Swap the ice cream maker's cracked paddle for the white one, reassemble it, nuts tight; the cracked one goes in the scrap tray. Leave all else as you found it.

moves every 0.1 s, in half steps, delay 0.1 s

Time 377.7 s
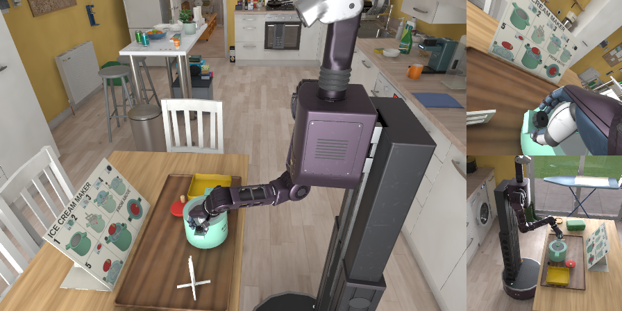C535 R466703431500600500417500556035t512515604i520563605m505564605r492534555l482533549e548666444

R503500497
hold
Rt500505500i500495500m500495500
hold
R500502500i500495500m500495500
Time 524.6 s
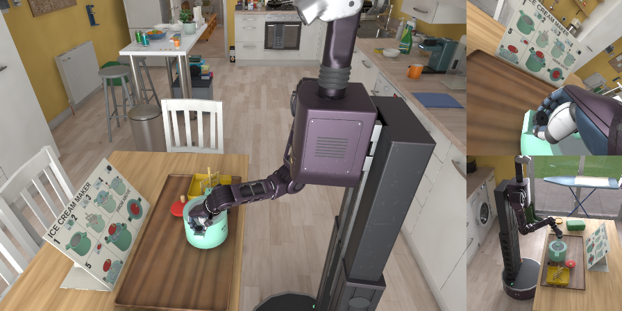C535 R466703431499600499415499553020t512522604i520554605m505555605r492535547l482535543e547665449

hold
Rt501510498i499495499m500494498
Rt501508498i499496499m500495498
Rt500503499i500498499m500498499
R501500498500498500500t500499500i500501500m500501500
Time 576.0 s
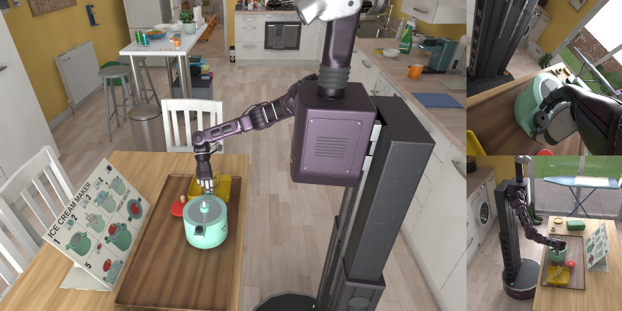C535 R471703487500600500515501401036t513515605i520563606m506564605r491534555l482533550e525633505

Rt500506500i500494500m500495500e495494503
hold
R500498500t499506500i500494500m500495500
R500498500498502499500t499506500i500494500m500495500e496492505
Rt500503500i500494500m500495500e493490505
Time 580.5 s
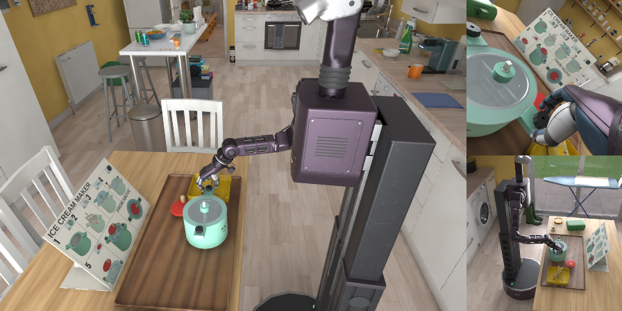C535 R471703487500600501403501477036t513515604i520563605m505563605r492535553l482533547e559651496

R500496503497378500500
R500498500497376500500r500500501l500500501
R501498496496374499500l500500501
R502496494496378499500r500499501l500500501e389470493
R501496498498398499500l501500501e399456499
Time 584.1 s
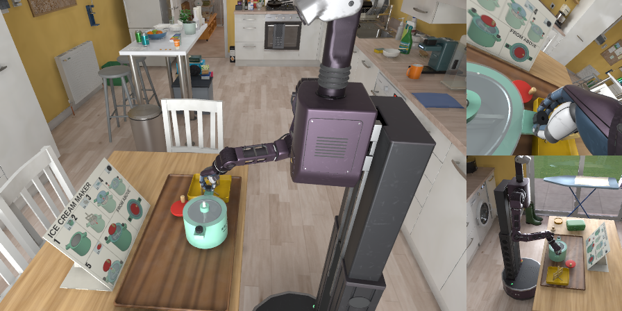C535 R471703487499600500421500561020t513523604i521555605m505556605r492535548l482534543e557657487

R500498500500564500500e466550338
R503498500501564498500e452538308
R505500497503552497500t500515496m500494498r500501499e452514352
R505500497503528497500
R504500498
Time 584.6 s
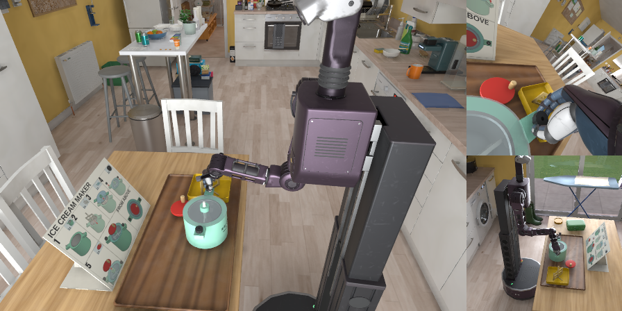C535 R471703487499600500464500593020t514522604i520554605m505556605r491535548l482535543e547665453

hold
hold
Rt499507498i499496499m500496499
R504500498500494500500t500501500i500499500m500499500
R504500498500476500500t500498500i500502500m500502500
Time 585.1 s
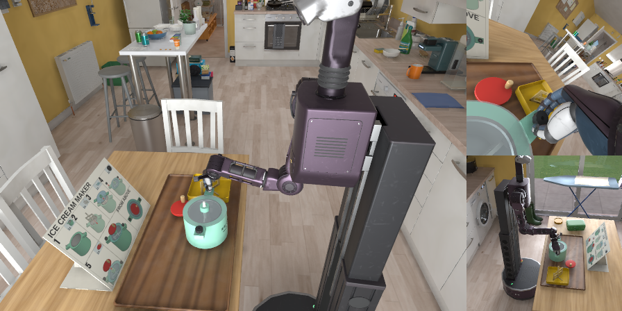C535 R471703487499600500468499595020t514523604i521555605m505556605r491536547l482535543e546665450

R501500498500450500500t500496500i500504500m500504500e540502552
R501500498501418498500t499493500i500508500m500507500r500500501l500500501
R501500498501392498500t498494500i499507500e569482629
R500498497500378500500t499497500i499504500m500503500r500498505l500498504
R500498497498374499500r500499503l500499503
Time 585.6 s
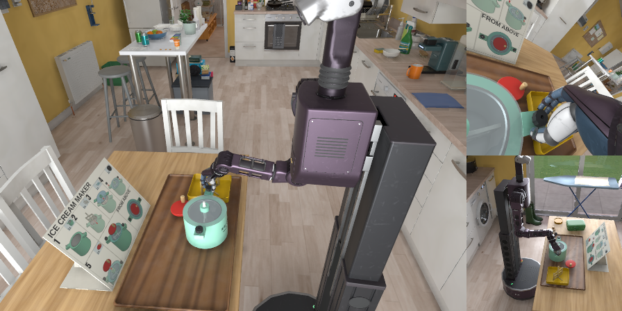C535 R471703487500600501427499568034t514516604i521563606m506563606r491536548l482535544e556664465

R501500496497374500500t499500500r500498504l501498503
R501500496497374500500r500499503l501499502
R501498498498378499500l501499502e457404629
R503498503498382499500r500500502
R503498503498382499500l500500501
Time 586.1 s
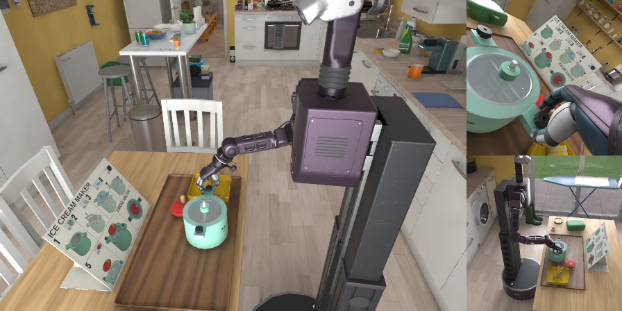C535 R471703486500600501405501468036t512515604i520564606m506563606r492533554l482532548e557646502

R500496503497378500500r500500501
R498496499497374500500
R500496494497378500500l500501501e392480485
R500496497498396499500e401466490
R500496500500422500500e420462495
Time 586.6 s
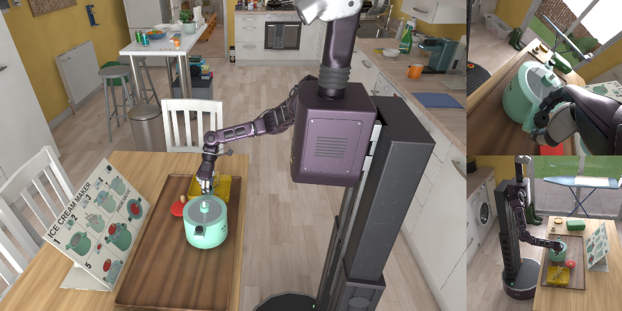C535 R471703487499600501479501402036t512515604i520564606m506563606r492533555l482532549e536638506

R502498501500454500500
hold
hold
hold
R501498498
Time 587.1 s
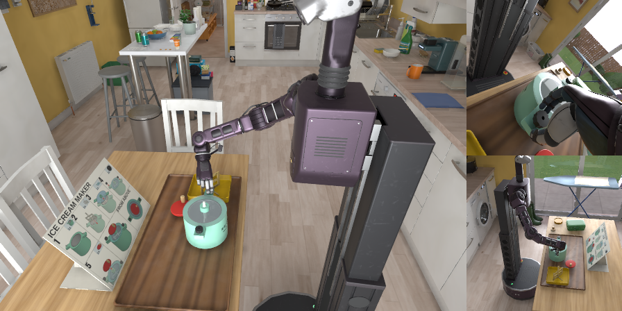C535 R471703487499600500515500401036t512515604i520564606m506563606r492533555l482533550e525634505

Rt500505500i500494500m500494500
Re496492505
R501498498i500494500m500494500
R500498500501502498500t500504501i500494500m500494500
Rt500503500i500494499m500499499e496492505
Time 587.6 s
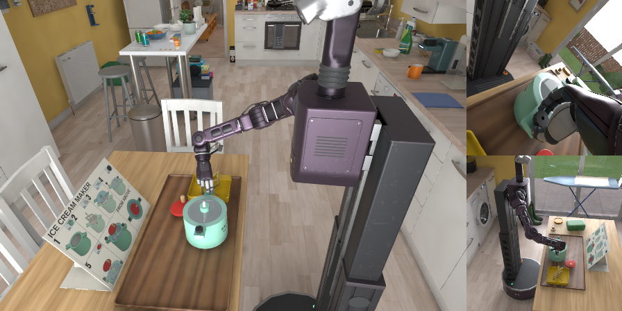C535 R471703487499600500515500401026t513520604i520558606m506558606r492533555l482533550e525633506

Rt500504500i500499500
R502498501500502500500t500503499i500497499m500496499
Rt501508498i499494498m499492498r500501499l500500499e498490506
R501498498500512500500t501513496i498490497m499490497r500500498l501500498
R501498498500530500500t502515496m499490497r500500497
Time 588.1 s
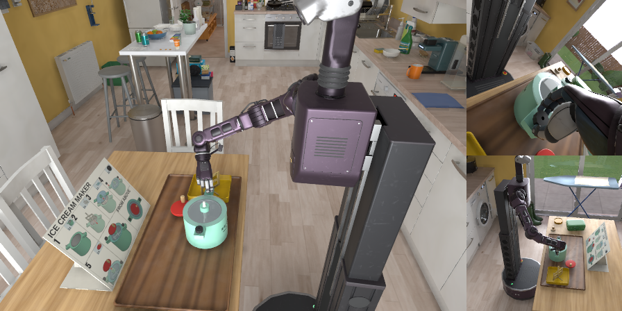C535 R471703487500600500513500401021t512522604i520556605m505557606r492534554l482533549e524631506

R501498498500558500500i499490498m500491497l501500498
R502498501500590500500r500500498l500500498
R502498501502606501500r500500498l500500498
R502498501502604501500i498491497r500500498l500500498
R503500503502594501500
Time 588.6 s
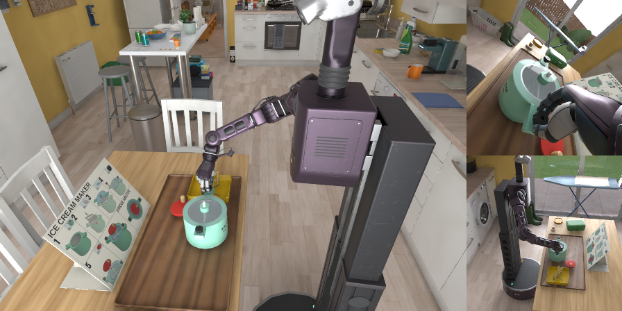C535 R471703487501600501451501413020t512523604i521556606m505556606r492533551l482533546e537630513

R503500500499588502500r500500498l500501498e550492516
R503500497499586502500e556522495
R503500497499586502500e563552475
R503500497500596500500i498490497r500501499l500501499
R503500497502610501500
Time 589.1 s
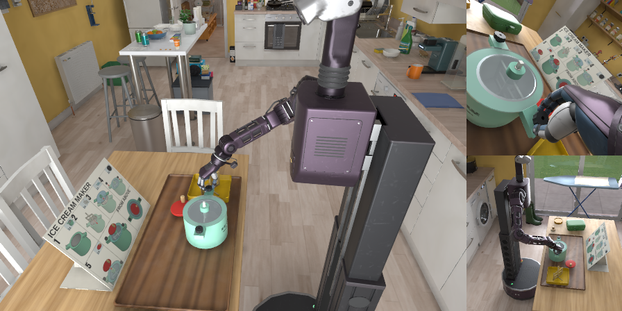C535 R471703487501600500405501470020t512523604i520556605m505556606r492533549l482534544e550632514

R501500498502620501500
R502498501503624503500
R503498500503608500500t503514496r500501499l500500499
R503500500503580500500
R503500500501560498500
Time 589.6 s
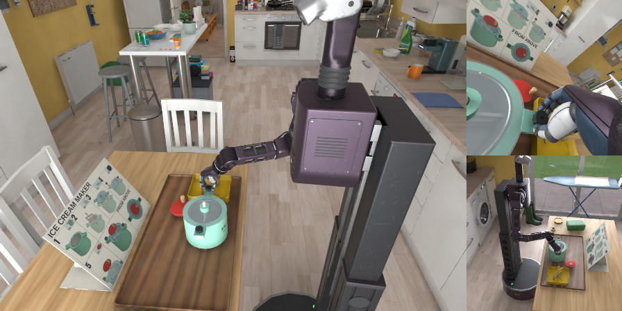C535 R471703487500600499419500559020t512523604i520556605m505556606r492535548l482535543e557654491

R500498500502552501500t502513496m500492497r499501499e479534422
R498496499502550501500t501510497i499492498m500495498e479546370
R501498498503554500500i499493498e467544325
R503498497501556498500t502514496e451526325
R503500497501542498500t502515496m500495498e458506386
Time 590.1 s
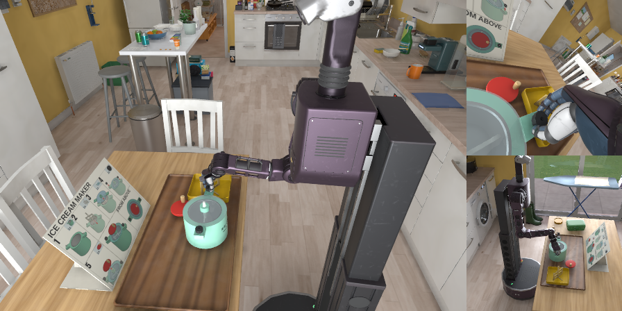C535 R471703487499600500454500589020t513521604i520555605m505554605r491536547l481535543e551664464

R503500497t502516496i498492498m500494498
Rt502515496i498491497m500493497
Rt502510497i498493498m499495498
Rt502511497i499492498m499494498
Rt501507498i499495499m500497499
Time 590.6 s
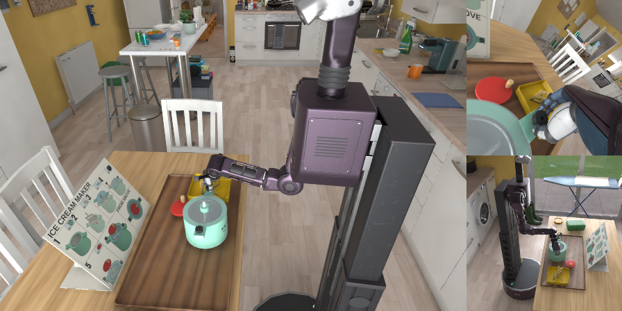C535 R471703487500600500467500594020t513522604i520555605m505555605r491536547l481535543e546665450

Rt500502500i500499500m501500500
R501498498500490500500t500499500i500502500m501502500
R501498498500470500500t500497500i500504500m500504500
R501500498500442500500t499493500i500507500m500508500r500499501l500500501e545502564
R500500500500410500500
R500500500500388500500t500497500r500499505l500499503e567476638
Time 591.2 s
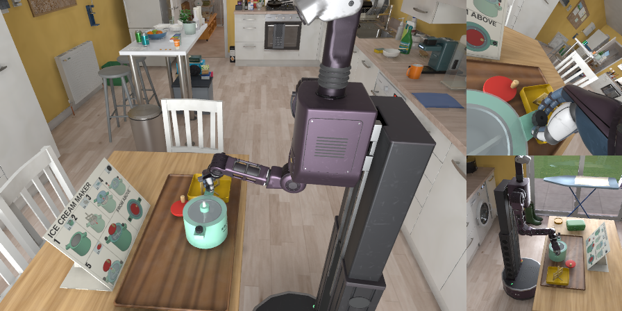C535 R471703487500600500449500586029t513519604i520560606m506560605r491535547l481535543e551665455

R501498498500378500500m500501500l501498505
R500498497497378500500
R500498497497376500500r500499504l500500503
R498498499497378500500r500499504l500500501
R502498501497378500500r500499502l500500501e450412612
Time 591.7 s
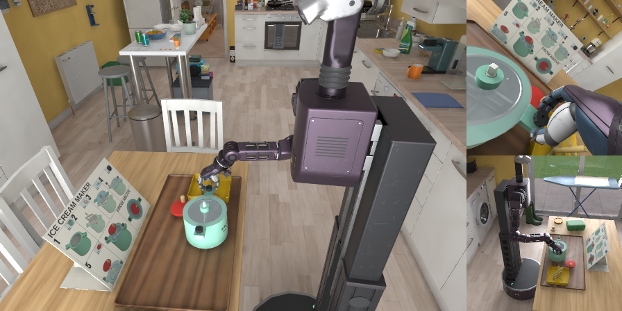C535 R471703487501600501400501502036t513515604i520564606m506564605r491534553l482533548e561654491

R499498504497380500500r500500501l501500501
R497496503497378500500
R497494500497378500500l501500501
R498494496497376500500e396482491
R497496495497384500500e390468491
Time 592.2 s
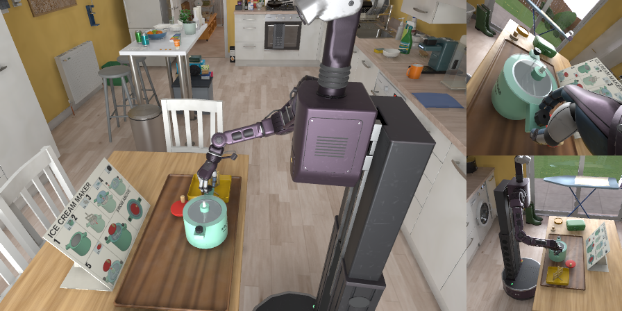C535 R472703488501600501448502415036t513515604i520564606m506564605r491533555l482533549e544640507

R497496497498406499500e403460494
R497496500498434499500e427466493
R500496500500468500500
R501496498500490500500
hold
